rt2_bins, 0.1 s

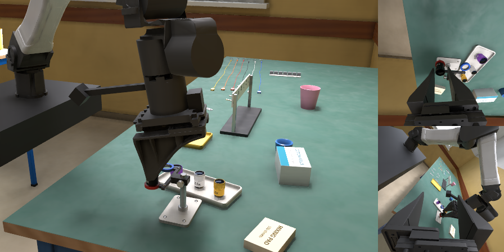R 279 -73 236, 2 99 -16, 72 10 69, 75. L 461 70 86, 17 3 -98, -21 98 0, 30. Camera 682 -430 360, -29 89 -35, 95 32 2

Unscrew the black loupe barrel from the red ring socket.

0 128 128 128 128 128 128 0 128 128 128 128 127 83 152
